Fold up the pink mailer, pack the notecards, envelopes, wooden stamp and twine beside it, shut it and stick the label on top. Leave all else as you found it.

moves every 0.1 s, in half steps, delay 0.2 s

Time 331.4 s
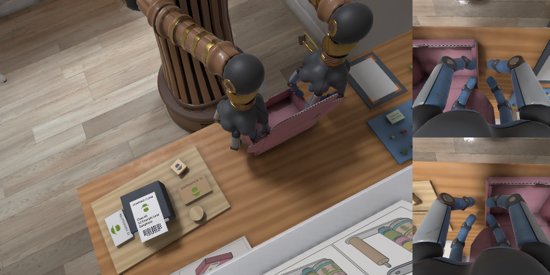C570 R516678318504600495595495468046t500467679i529499676m499532678r467500678e448620401 L571678345501600494533505594045t500533679i530501676m498468678r467500679e549621450

R498472500 L501472502i506498504
R497458503i505502503 L499458504i504498502
R494452509496484501500i499500500 L509456521495518497500i499500499
R490458514494466501500i497499498 L526462539491542494500i498501498
R490460514491456502500 L536466548490554491500m499500500
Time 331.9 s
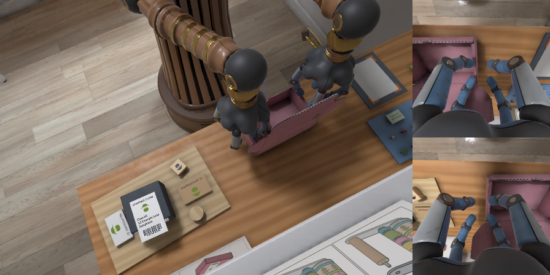C570 R515672317503600495595496469046t500467679i536501681m500533679r467500678e448621401 L572672345502600495534504594046t500532679i535499681m501467678r467500679e549622449

R491462512491454502500 L538468546488554491500i499501499
R491464510491456502500 L536470546490554491500
R491464510492456500500 L536470546490556491500
R494476509494470501500 L536470546490556491500
L536470546490554491500
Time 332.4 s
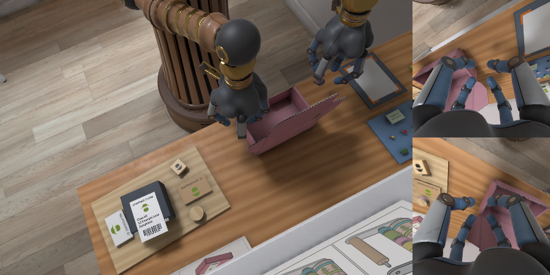C570 R513662321505599488599496510046t500467679i533500679m500533679r467500678e445622405 L582663357504598482576509565046t500532679i533500679m500467678r467500679e545624462

R498498501 L536468546490554491500
L537470544490552491500
L524480528493536494500
L507492512497514497500
hold
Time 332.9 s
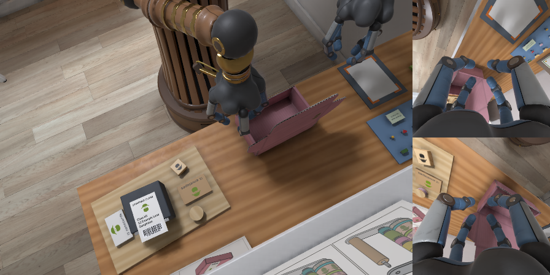C570 R513659321506599487598496519046t500467679i533500679m500533679r467500678e444622406 L592655368499596471598507519046t500532679i533500679m500467678r467500679e542625471

R498500501
Rt500491501i502500500m500510500r508500501
Rt500482500m500508499
Rt500482500m500509499r518500492
Rt500482500m500511500r518500491
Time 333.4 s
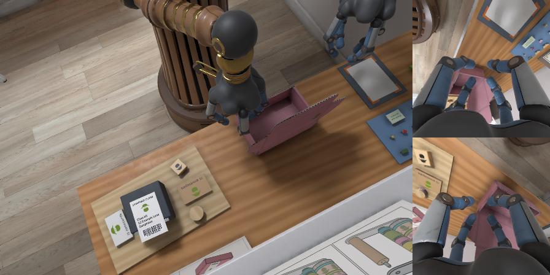C570 R513659321506599487598496519055t500462679i534500679m500537679r470500679e444622406 L592655369499596471598506516046t500532679i533500679m500467678r467500679e542625472

Rt500489500m500512500r517500490
Rm500513500r516500489
Rm500512500r515500489
Rr515500488
Rr514500487
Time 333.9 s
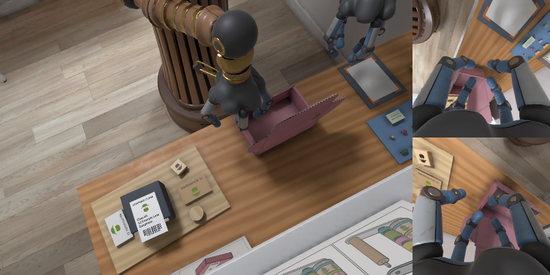C570 R513659321506599487598496519093t500440679i535500679m500553678r496500666e444622406 L592655369499596471598506517046t500532679i533500679m500467678r467500679e542625472

Rr513500486
Rr512500486
Rr511500485
Rr510500485
R496500499r509500484
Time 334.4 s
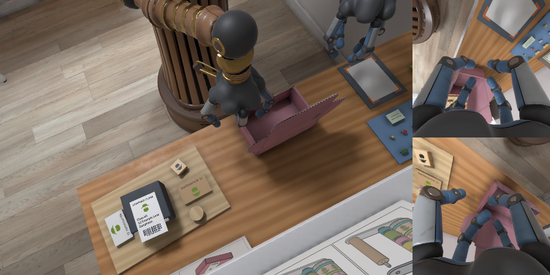C570 R513659321506599487598496519100t500440679i535500679m500559679r516500645e444622406 L592655369499596471598506517046t500532679i533500679m500467678r467500679e542625472

R467510484504512499500r506500487
R429522460509528498500r503500490
R410528448509536496500r501500492
R406526445509536496500r500500493
R407518441509536496500r500500493
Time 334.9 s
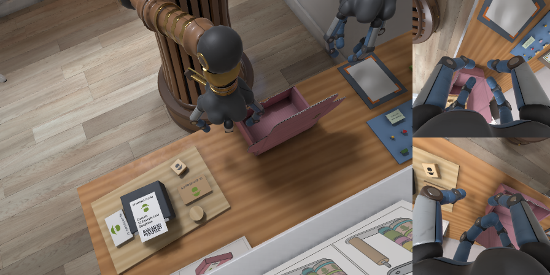C570 R503663315505599490600495505100t500440679i535500679m500559679r527500625e443622405 L592655369499596470598506517046t500532679i533500679m500467678r467500679e542625472

R411508435509534498500r499500493
R411504433509532498500r499500494
R413500432507530498500
R414500430507530498500
R414498430509532498500
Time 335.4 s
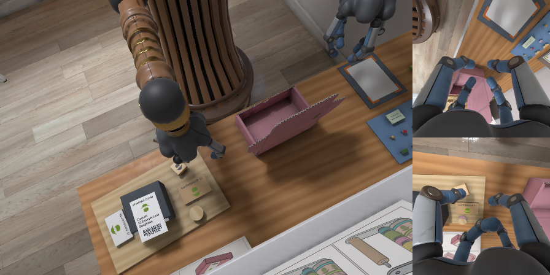C570 R478667298507600498596492473100t500440679i535500679m500559679r526500614e441621398 L592655369499596471598506517046t500532679i533500679m500467678r467500679e542625472

R414498430509532498500
R413498432506530499500
R413498432506530499500
R413498432506532499500
R413498432507532498500
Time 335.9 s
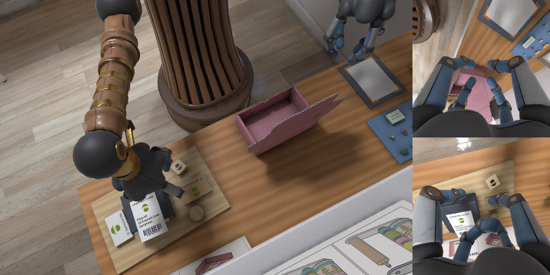C570 R454667279510599503584494446100t500440679i535500679m500559679r526500613e439615381 L592655368499596471598506517046t500532679i533500679m500467678r467500679e542625472

R415498432507530498500
R414498430506530499500
R414498430506530499500
R419504435504530499500
R426512441504528499500
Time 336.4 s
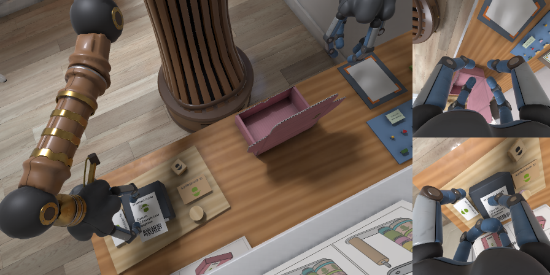C570 R431668260514599508564497423100t500440679i535500679m500559679r526500613e434604360 L592654368499596471598506517046t500532679i533500679m500467678r467500679e542625472

R454536462502520500500
R485556486500510502500
R503548503
hold
hold
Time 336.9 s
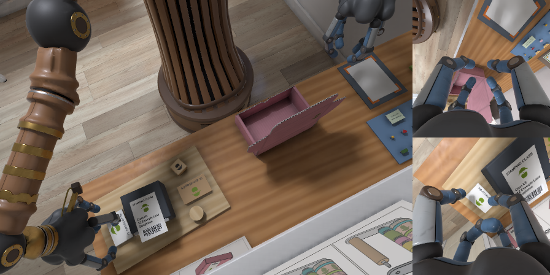C570 R418677249518598510549500413100t500440679i535500679m500560679r526500613e425589343 L592654368499596471598506517046t500532679i533500679m500467678r467500679e542625472

hold
R501500504
hold
hold
R503498503
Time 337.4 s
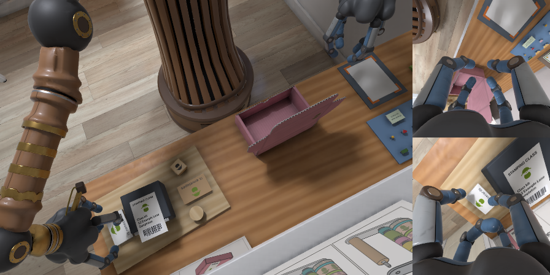C570 R418678249517598509549500413100t500440679i535500679m500560679r526500613e425590344 L592654368499596471598506517046t500532679i533500679m500467678r467500679e542625472

hold
hold
hold
Ri492500501
Ri486500496
Ri482500492
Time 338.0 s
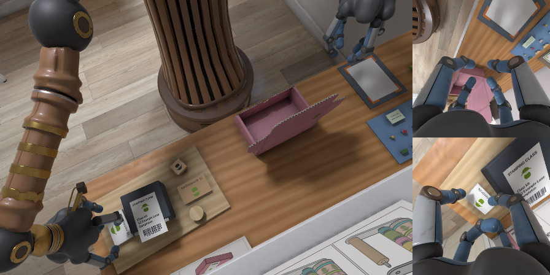C570 R418679249517598509549500413100t500440679i535500679m500560679r526500613e425590344 L592654368499596471598506517046t500532679i533500679m500467678r467500679e542625472

Ri482500491
Ri483500490
Ri484500490
Ri485500490
Ri487500491
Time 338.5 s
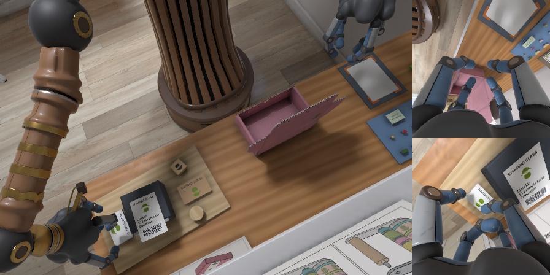C570 R418679249517598509549500413100t500440679i509500668m500560679r526500613e425590344 L592654368499596471598506517046t500532679i533500679m500467678r467500679e542625472

Ri488500491
Ri489500491
Ri489500492
Ri492500494
Ri495500496
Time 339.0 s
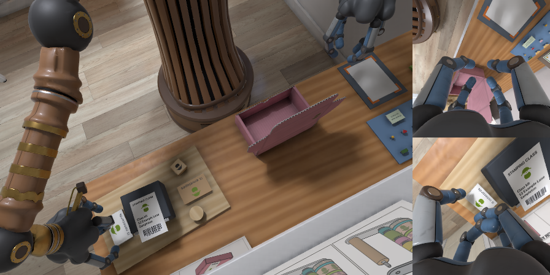C570 R418679249517598509549500413100t500440679i489500654m500560679r526500613e425590344 L592654368499596471598506517046t500532679i533500679m500467678r467500679e542625472

hold
R501496504
R501494504
hold
hold
hold
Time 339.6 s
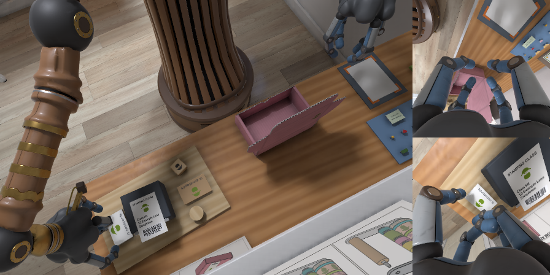C570 R418678249517598509549500413100t500440679i485500651m500560679r525500613e426590344 L592654368499596471598506517046t500532679i533500679m500467678r467500679e542625472

R503522503
R505548503
R509554506
R509544506
R506532508
R504518507
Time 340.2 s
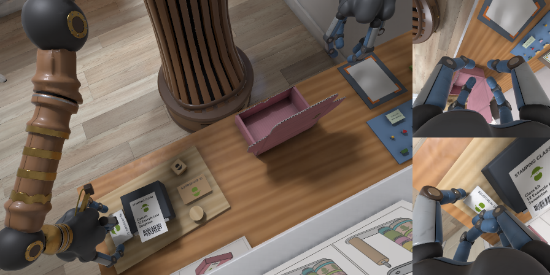C570 R419687249517598510549500413100t500440679i485500651m500560679r525500613e424587342 L592654368499596471598506517046t500532679i533500679m500467678r467500679e542625472

R503506505
hold
Rt500501500m500501501
Rt500502499
Rt500515499m500489501
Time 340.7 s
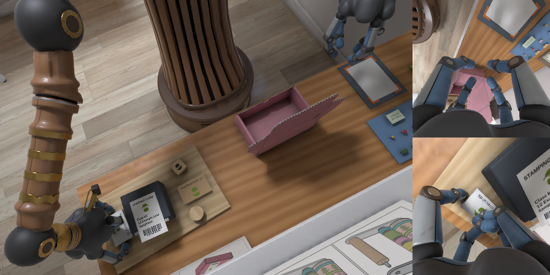C570 R420692250517598509549500413100t500440679i485500651m500560678r525500613e424585340 L592654369499596471598506517046t500532679i533500679m500467678r467500679e542625472

Rt500521498m499490501
Rt500517499m499491501
hold
hold
hold
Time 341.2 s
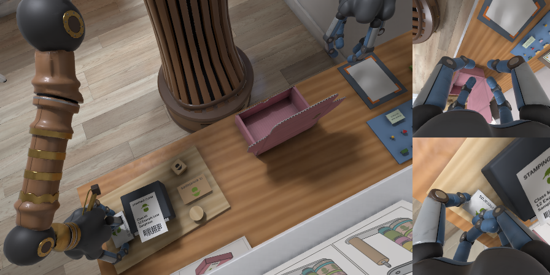C570 R420692250517598508549499413085t500454679i485500651m501558680r525500613e424586341 L592654368499596471598506517046t500532679i533500679m500467678r467500679e542625472

hold
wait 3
R502498507
R501492504
R500478502
R496462501
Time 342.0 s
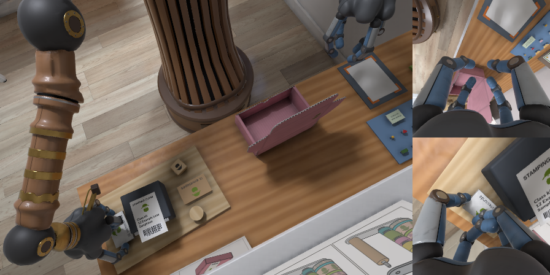C570 R420691250517598508549499413085t500454679i485500651m500559681r525500613e424586341 L592655368499596471598506517046t500532679i533500679m500467678r467500679e542625472

R493452502
R493452502m500489498
R496468501
R500488502
hold
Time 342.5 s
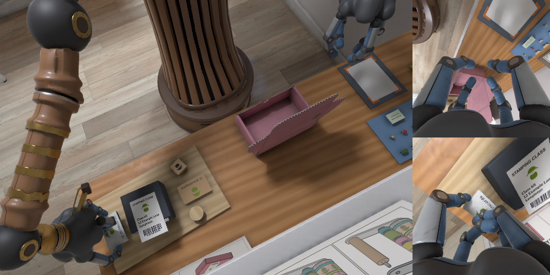C570 R418682249517598508549499413085t500455679i485500651m500560681r525500613e425589344 L592654369499596471598506517046t500532679i533500679m500467678r467500679e542625472

hold
R498450501
R501410506500496500500
R531424532498486501500
R566460559498478501500
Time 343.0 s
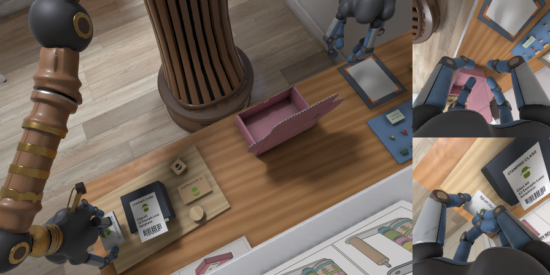C570 R418675249517598509549499413085t500455679i485500651m499560681r525500613e425590344 L592655368499596471598506517046t500532679i533500679m500467678r467500679e542625472

R584486571497474503500
R588494572495472503500
R589500575496472501500
R587498574498472501500
R587498574498472501500
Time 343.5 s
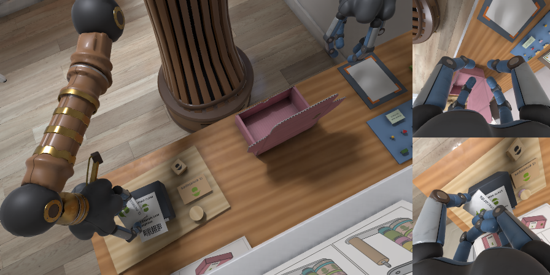C570 R436667264512599507567497426085t500455679i485500651m499560681r525500613e434604361 L592655368499596471598506517046t500532679i533500679m500467678r467500679e542625472

R588498572496472501500
R587500574498472501500
R587498574498472501500
R588498572496472501500
R586498572496472501500
